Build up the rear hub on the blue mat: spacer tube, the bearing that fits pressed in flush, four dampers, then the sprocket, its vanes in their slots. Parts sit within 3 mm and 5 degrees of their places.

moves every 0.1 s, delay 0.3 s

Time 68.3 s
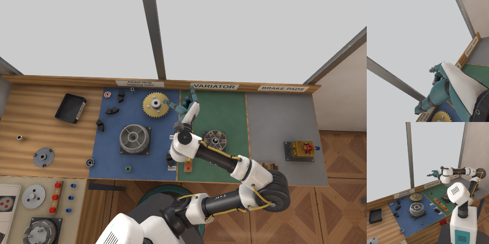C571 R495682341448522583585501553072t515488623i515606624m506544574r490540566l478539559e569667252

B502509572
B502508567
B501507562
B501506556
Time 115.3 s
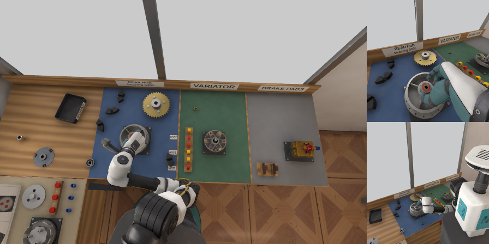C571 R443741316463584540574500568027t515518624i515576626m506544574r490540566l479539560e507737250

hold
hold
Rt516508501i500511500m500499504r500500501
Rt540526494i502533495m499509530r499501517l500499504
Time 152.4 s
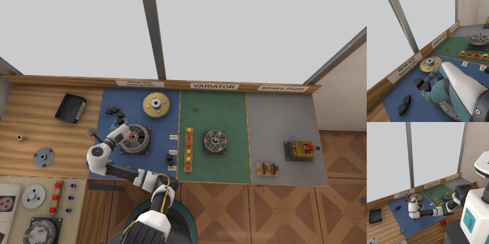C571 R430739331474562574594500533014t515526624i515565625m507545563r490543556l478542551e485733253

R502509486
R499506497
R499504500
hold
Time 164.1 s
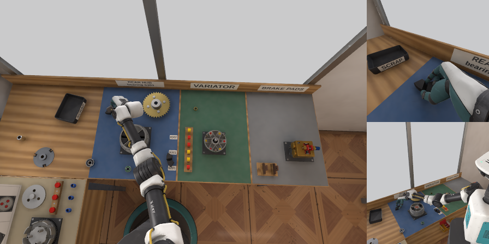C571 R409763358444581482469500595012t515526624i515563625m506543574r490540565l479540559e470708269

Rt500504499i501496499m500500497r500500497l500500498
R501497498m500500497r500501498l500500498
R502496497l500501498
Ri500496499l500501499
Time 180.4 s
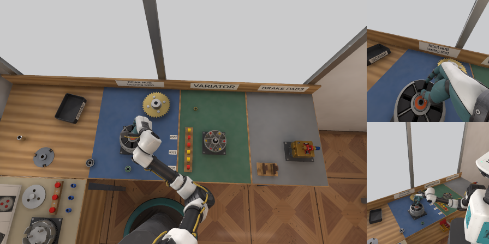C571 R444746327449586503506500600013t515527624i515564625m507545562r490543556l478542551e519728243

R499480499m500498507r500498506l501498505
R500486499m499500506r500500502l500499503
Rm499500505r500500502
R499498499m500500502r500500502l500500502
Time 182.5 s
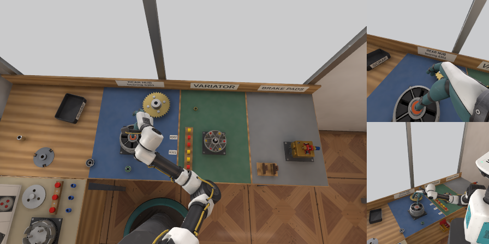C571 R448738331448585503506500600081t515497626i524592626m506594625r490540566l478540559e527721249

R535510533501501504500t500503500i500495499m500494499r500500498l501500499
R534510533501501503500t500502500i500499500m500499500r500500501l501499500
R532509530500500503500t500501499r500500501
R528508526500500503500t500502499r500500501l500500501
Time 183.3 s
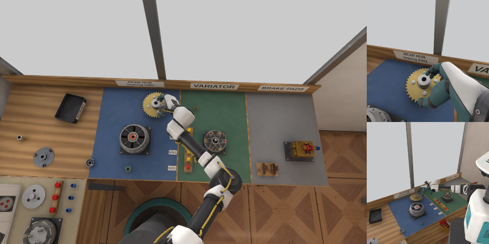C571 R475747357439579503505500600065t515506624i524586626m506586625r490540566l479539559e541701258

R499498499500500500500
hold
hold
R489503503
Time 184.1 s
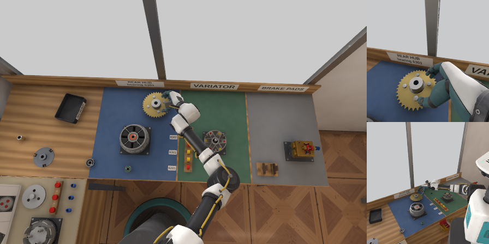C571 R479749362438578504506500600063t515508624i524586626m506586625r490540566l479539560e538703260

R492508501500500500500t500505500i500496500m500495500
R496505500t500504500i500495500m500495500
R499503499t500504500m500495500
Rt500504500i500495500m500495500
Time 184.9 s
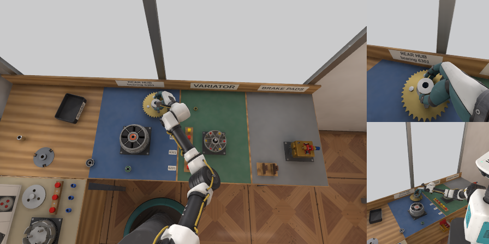C571 R469756365438578504506500600046t515516624i524578626m506577625r490540566l479539560e523713261

R499499498t501522496i499490498m500490497r500500497l500500498
Rt503534491i498484496m499484495
Rt503536489i498481495m499483494r500500497l501500497
Rt503537488i498480494m499481493r500500497
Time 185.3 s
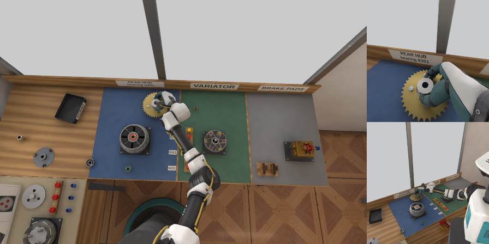C571 R470756365438578504506500600043t515516624i524574626m506575625r490540566l479539560e523713261

Rr500500497l501501498
R499495498m500481494r500500497l500500498
R499490498r500500497l500500498
R498482496
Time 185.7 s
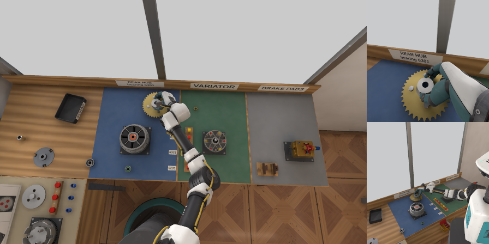C571 R470756365438578504506500600039t515519624i524573625m506573625r490540562l479539557e523713261

R496471494501501500500r500501497l500501498
R493463487501502500500
R491458478501504500500t509537488i497481495l500501498
R486460469501506500500
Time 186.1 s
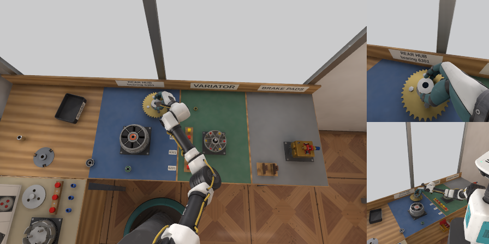C571 R469755364438579503506501600039t512519624i524573625m506573625r490540559l479540554e525712261

R481464462500507501500r499501499l500501499
R477471456500508501500
R475477453500509501500
R474483452500509501500r500502499
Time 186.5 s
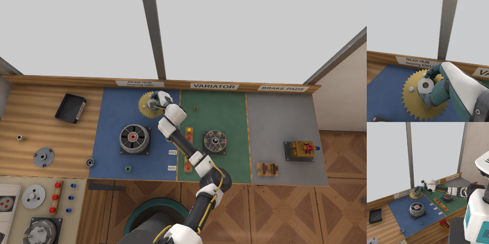C571 R466741357439579508512500599039t513519624i524573625m506573625r490541557l478541552e534707258

R474487451500509501500
R475490453500509500500
R475494454500509500500
R478499460500507501500
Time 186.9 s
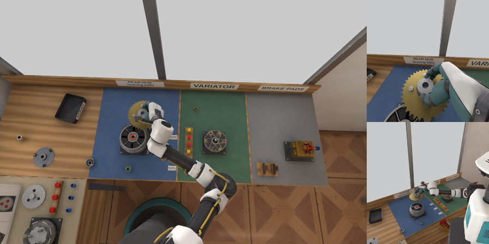C571 R456732339440579516525500597039t514518624i523573625m506573625r490542556l478542551e537711252

R483503469499505501500
R489505481500503500500
R495505491500502500500
R499504497
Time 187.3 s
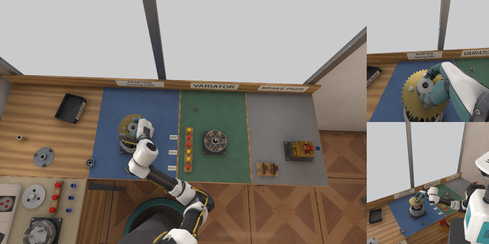C571 R447731321442578523537499593039t514518624i523573625m506573625r490543556l478542551e517732237

R500501498
Rt507537487
hold
hold
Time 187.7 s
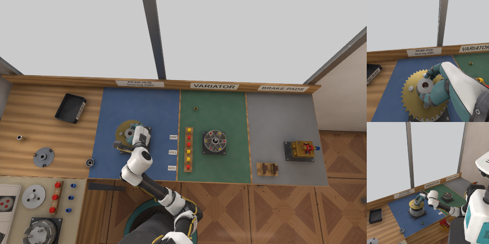C571 R444735317443579525540500591039t514518624i523573625m506573625r490543556l478542551e508737229

hold
hold
hold
hold
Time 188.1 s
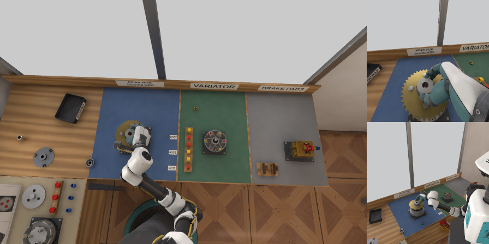C571 R444735317443578525540500592039t515519624i523573625m506573625r490543556l478542551e508737228

R500497498499499498500
R499498498499499497500
R499500498
R500503498500500499500
R500505498
R500505498
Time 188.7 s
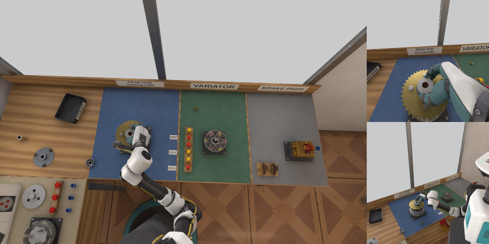C571 R444736317445580523539500592039t515519624i523573625m506573625r490543556l478542551e507737229

R499506498
R500505499
R500501499
R500498498
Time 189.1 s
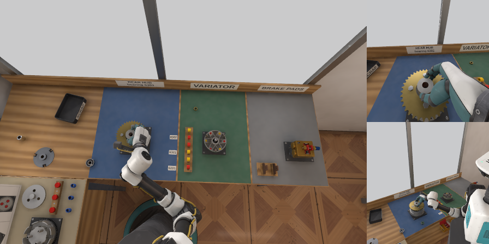C571 R444738317446581523539500592039t515519624i523573625m506573625r490543556l478542551e507737227

hold
hold
R499500499t504529492i499485497m499486495
Rt501510498i500495499m500495498
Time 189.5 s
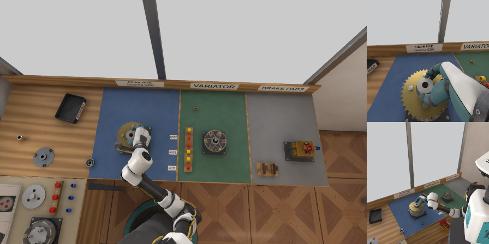C571 R444741317446581523539500592039t516519624i523573625m506573625r490543556l478542551e507738226

Rt500499500i500501500m500501500
Rt500497500i499503500m500503500
Rt500495500i499505500m500505500
Rt500489500i500512500m500513500r500498504l501498502
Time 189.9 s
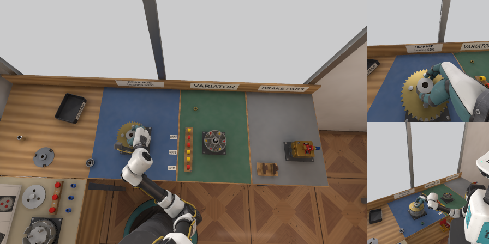C571 R444741317445580524539499592041t516518624i524574626m506574625r490543556l478542551e507738226

Rt500492500i500508500m501514500l500499503
Rt500497500m500513500r500498507l500498506
R501498499m500507500r500500504
R505487494500502501500r500500502l500500503
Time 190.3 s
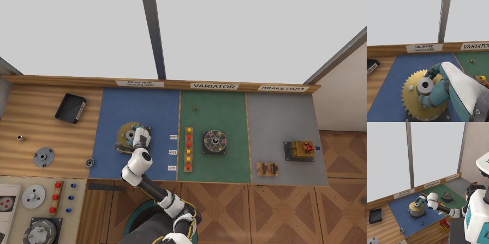C571 R444741317445580524539500592058t516509625i523584626m506582625r490542558l478541552e507738226

R510474488501504503500m500500501r500500502l501500502
R517462480502506504500m500495501r500499503
R522457475503507505500m500494500r500500502
R522461477503507505500r500500502l500500501
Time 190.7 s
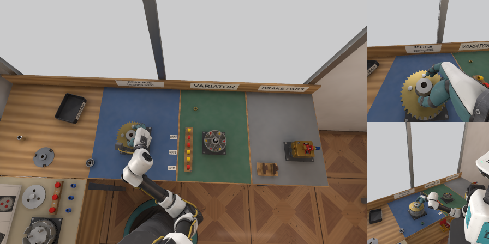C571 R445738315445580525541500591064t515508624i523585626m506591625r490541563l478540558e508737226

R517470481502506504500m500498500
R509483489501504502500m500499500
hold
R498498500500500500500
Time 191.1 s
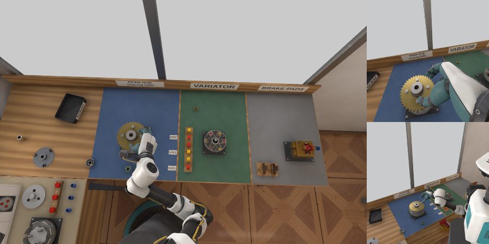C571 R453724308443575532549500587062t515508624i523585626m506586625r490540565l479539559e518735227

hold
hold
R498499499
hold
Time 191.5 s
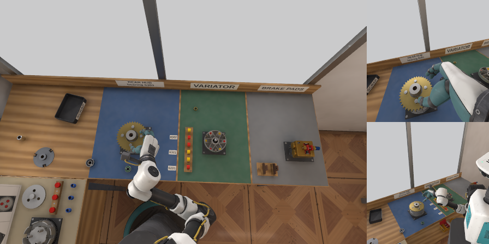C571 R456720305442574535552500586061t515508624i523585626m506585625r490540566l478539560e521734227

hold
hold
hold
hold
hold
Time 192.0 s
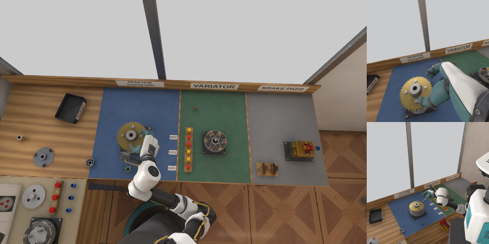C571 R456720305442574535551500586061t515508624i523585626m506585625r490540566l478539560e521733227

hold
hold
hold
hold
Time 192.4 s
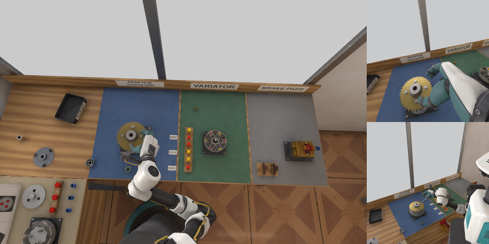C571 R456720305442574535551500586061t515508624i523585626m506585625r490540566l478539560e521733227

hold
hold
hold
hold
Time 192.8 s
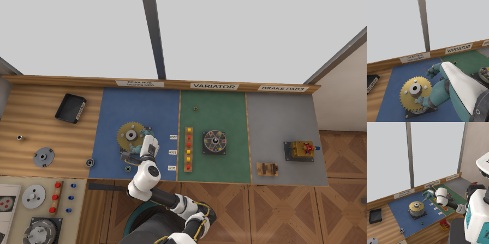C571 R456720305442574535551500586061t515508624i523585626m506585625r490540566l478539560e521733227

done
